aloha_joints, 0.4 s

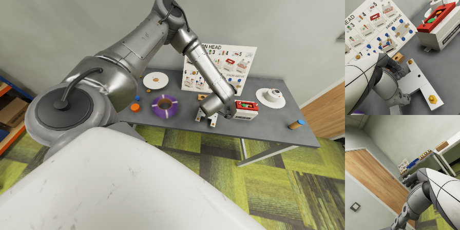R joints 165 90 112 140 -61 -88 -115, 378 -479 326, 94 30 -17, 31 -95 6, 104, tips 9 -10 133, 25 112 135, 7 113 135, -11 113 131. L joints 91 40 -109 113 -136 73 -56, 547 115 42, 2 1 -100, -97 -26 -2, 47, tips 13 -17 134, 25 -80 135, 7 -80 135, -11 -47 60. Torso joints 778. Base. Head 38 57. Camera 110 41 614, 43 34 -84, 62 -79 0
[1.585, 0.695, -1.898, 1.969, -2.367, 1.270, -0.980, 0.45, 0.013, -0.017, 0.134, 0.025, -0.080, 0.135, 0.007, -0.080, 0.135, -0.011, -0.047, 0.060, 2.887, 1.563, 1.955, 2.449, -1.060, -1.544, -2.009, 1.00, 0.009, -0.010, 0.133, 0.025, 0.112, 0.135, 0.007, 0.113, 0.135, -0.011, 0.113, 0.131, 0.778, 0.000, 0.000, 0.000, 0.664, 0.987]

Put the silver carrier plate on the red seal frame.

[1.605, 0.705, -1.888, 1.980, -2.344, 1.275, -0.986, 0.31, 0.014, -0.038, 0.130, 0.025, -0.072, 0.134, 0.006, -0.070, 0.132, -0.011, -0.047, 0.060, 2.886, 1.564, 1.954, 2.448, -1.061, -1.545, -2.009, 1.00, 0.009, -0.010, 0.133, 0.025, 0.112, 0.135, 0.007, 0.113, 0.135, -0.011, 0.113, 0.131, 0.779, 0.000, 0.000, 0.000, 0.662, 0.987]
